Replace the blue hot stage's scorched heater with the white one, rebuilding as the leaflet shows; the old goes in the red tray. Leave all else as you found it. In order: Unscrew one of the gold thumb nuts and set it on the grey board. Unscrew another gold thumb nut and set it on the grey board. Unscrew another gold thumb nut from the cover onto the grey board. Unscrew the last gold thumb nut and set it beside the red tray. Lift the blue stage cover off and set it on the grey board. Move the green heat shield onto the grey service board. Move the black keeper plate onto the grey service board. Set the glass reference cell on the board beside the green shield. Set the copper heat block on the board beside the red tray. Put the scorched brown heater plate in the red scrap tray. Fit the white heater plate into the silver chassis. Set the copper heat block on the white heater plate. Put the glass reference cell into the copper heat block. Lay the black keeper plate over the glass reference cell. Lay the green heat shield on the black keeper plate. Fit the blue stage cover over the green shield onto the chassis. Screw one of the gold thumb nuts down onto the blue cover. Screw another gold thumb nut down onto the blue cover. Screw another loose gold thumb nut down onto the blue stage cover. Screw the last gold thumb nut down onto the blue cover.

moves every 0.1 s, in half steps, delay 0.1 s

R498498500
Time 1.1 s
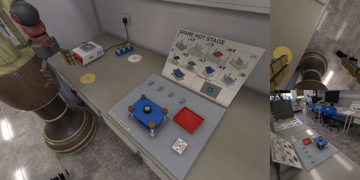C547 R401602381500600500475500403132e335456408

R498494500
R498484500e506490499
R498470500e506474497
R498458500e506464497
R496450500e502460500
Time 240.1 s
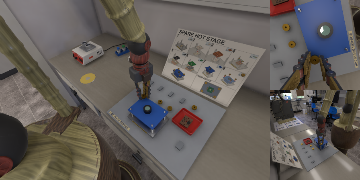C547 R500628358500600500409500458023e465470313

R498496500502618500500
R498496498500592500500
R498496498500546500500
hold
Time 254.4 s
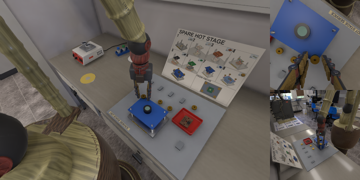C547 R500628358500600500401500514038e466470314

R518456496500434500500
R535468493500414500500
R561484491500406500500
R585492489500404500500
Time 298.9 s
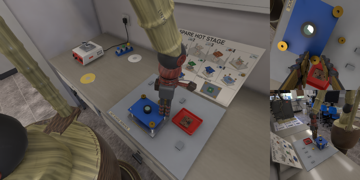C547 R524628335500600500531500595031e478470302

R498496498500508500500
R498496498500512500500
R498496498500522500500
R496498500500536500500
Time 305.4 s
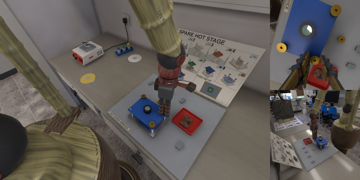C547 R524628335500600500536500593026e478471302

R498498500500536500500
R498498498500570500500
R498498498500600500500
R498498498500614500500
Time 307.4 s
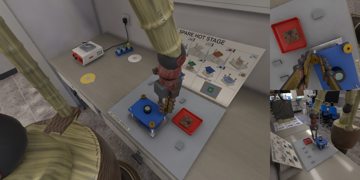C547 R524628335500600500407500464023e478471302

R498496500500618500500
R498496500502618500500
R498496500500610500500
R498496500500570500500
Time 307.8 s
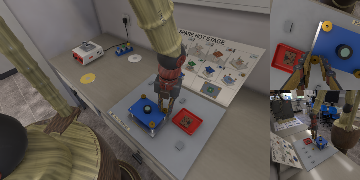C547 R524628335500600500413500548023e478471302

R498496500500526500500
hold
hold
R498496498500496498508
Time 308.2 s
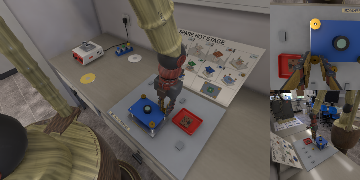C547 R524628335500600500425500566023e478471302

R498496498500492498500
R498496498500478500500
R498496498500456500500
R496498498500426500500
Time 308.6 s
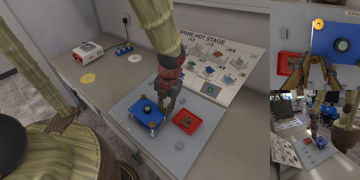C547 R524628335500600500417500556030e478471302

R496498498500402500500
R496496498500390500500
R498496498500388500500
R498496498500388500500
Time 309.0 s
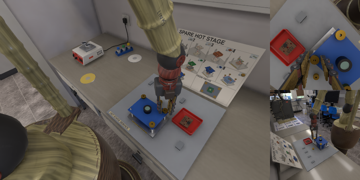C547 R524628335500600500401500486031e478471302

R498496498500388500500
R498496498500388500500
R498498498500388500500
R498498498500388500500
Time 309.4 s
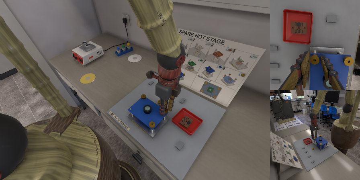C547 R524628335500600500445500417031e478471302

R498496500500390500500
R500496500500390500500
R500496498500388500500
R498498498500388500500
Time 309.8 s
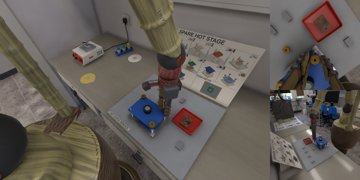C547 R524628335500600500525500403031e478471302

R498496500500388500500
R498496500500388500500
R498496500500388500500
R496498498500388500500
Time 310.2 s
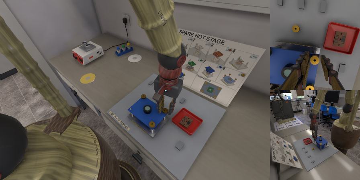C547 R524628335500600500589500454031e478471302

R498498498500388500500
R498496500500388500500
R498496500500388500500
R496496500500388500500
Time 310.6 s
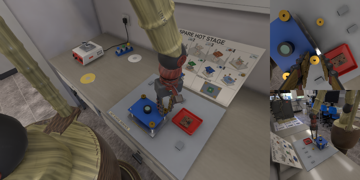C547 R524628335500600500593500536031e478471302

R496498500500396500500
R496498498500436498500
R498496498500476498500
hold
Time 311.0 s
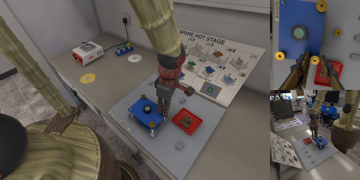C547 R524628335500600500556500583031e478471302

R498496500
R498498500500502500488
R498498498500504500500
R498496498502506500500
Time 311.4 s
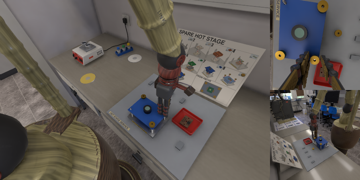C547 R524628335500600500556500583031e478471302

R496496498502508500500
R498496498500512500500
R498496500500522500500
R498496498500536500500
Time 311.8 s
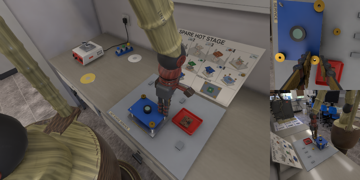C547 R524628335500600500563500578023e478471302

R498496498500568500500
R498496498500600500500
R498496498500614500500
R498496498500616500500
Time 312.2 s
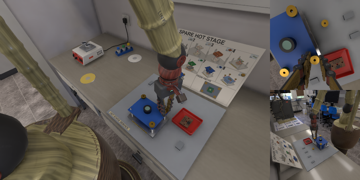C547 R524628335500600500595500531023e478471302

R498496498500616500500
R498496498500616500500
R498496498500616500500
R498496498500616500500
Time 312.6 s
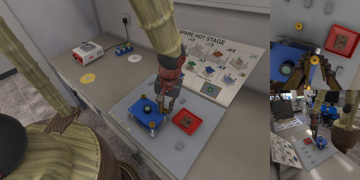C547 R524628335500600500585500447023e478471302

R498496498500618500500
R496496500500618500500
R496496500500616500500
R498496500500616500500
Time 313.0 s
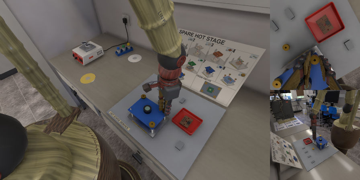C547 R524628335500600500513500401023e478471302

R498496500500616500500
R498496500500616498500
R498496500500616498500
R498496500500616500500
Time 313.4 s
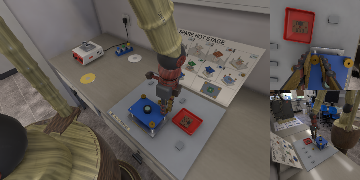C547 R524628335500600500432500426023e478471302

R498496500500618500500
R498496500500618498500
R498496498500616498500
R496498498500608500500
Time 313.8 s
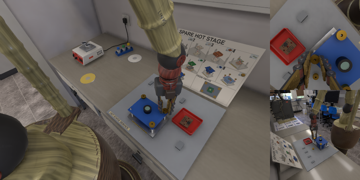C547 R524628335500600500400500504023e478471302

R496498498500570500500
R498498500500526498500
hold
hold
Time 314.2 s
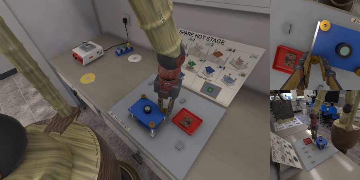C547 R524628335500600500410500544023e478471302

R498496498500518500500
R498496498500534500500
R498496498500526500500
hold
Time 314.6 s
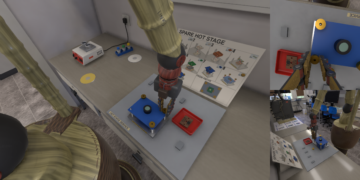C547 R524628335500600500418500557023e478471302

hold
R496496498500500500515
hold
hold
hold
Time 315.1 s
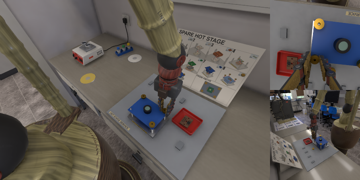C547 R524628335500600500419500558023e478471302

hold
hold
hold
hold
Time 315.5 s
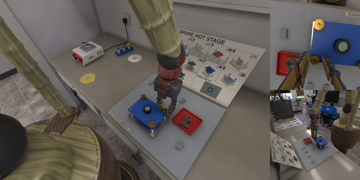C547 R524628335500600500419500558038e478471302

R498494500500496500500
R498478500500476500500
R498460502500452500500
R497456512500424498500
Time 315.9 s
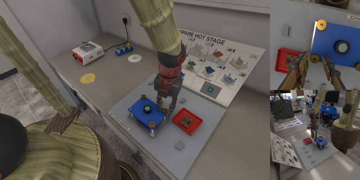C547 R524626335500600500412500548038e477470301

R496466524500400500500
R496480546500390500500
R497492562500390500500
R496502572500388500500
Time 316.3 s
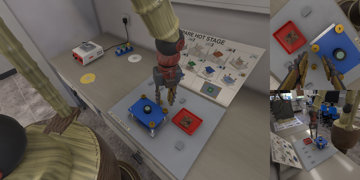C547 R523620343501600500403501476038e473467302

R496508574500388500500
R495522562500390502500
R494536548502390502500
R495556534502388500500
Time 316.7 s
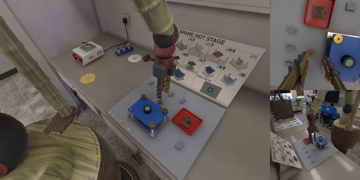C547 R523624358500600499453499412038e475472311

R498568522502392498500
R497564512502412500500
R498550504502438500500
R498526500502466498500
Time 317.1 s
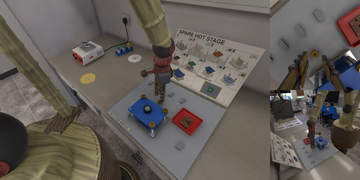C547 R523638363500600500523500403038e481481319

hold
hold
hold
hold
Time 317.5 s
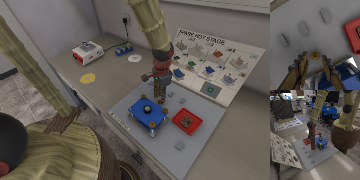C547 R522640363500600500532500405038e482483321

R498512498
R498526498
R498530498
R500524500500500500500
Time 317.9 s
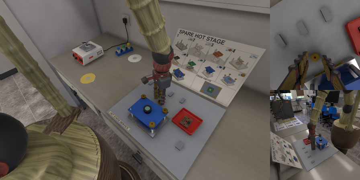C547 R522644363500600500532500405038e483485322

R498514498
hold
hold
hold
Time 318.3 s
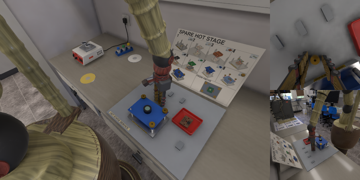C547 R523647363500600500532500405038e485488323

hold
R498496500500500500479
hold
hold
hold
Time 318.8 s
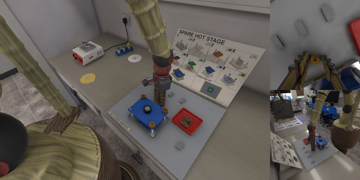C547 R523647363500600500532500405038e485488323

hold
hold
hold
hold
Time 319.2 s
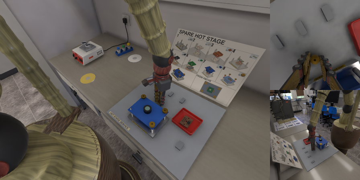C547 R523647363500600500532500405023e485488323

hold
hold
R498488500500488500500
R498474500500466500500
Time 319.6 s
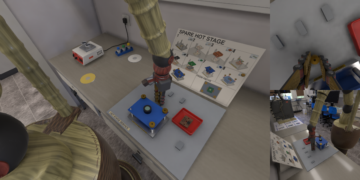C547 R523647363500600500532500405022e485488323

R496450498500436500500
R496428498500410500500
R489414493500394500500
R475412486500390500500
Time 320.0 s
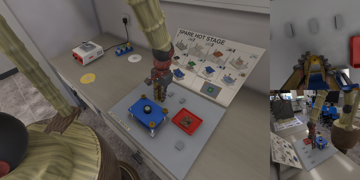C547 R522638363500600500570500429022e481482320

R458422478500388500500
R442438469498388500500
R427460460498388500500
R412478454498388502500
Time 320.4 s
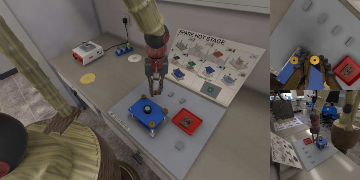C547 R514622358501600501600499504022e470469311

R404492450498390502500
R404496450500390502500
R415500455500388502500
R435504464500388500500
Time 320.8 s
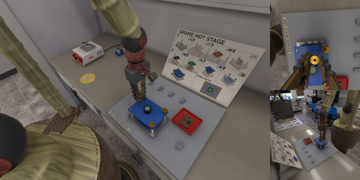C547 R495619348501600500564499577022e458462303

R456514476500402500500
R473526486498424502500
R489524493498452502500
R496512498500478500500
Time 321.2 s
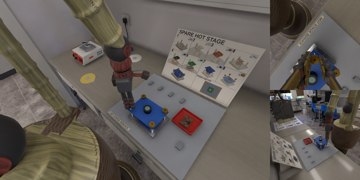C547 R485623342500600500497500600022e455462301

hold
hold
hold
hold
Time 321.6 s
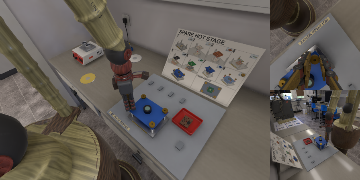C547 R484625342500600500487500599022e455463302

R498498500
R498502500
R496506500
R496506500
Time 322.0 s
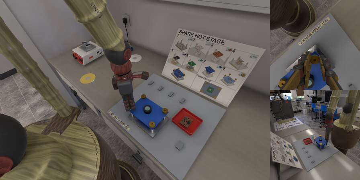C547 R484625342500600500488500599022e456463303

R498504500
R498504498
R498504498
hold
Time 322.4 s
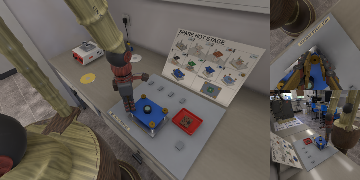C547 R484627342500600500488500599022e457464304

hold
R498500498500548500500
R498500498500596500500
R498500498500616500500
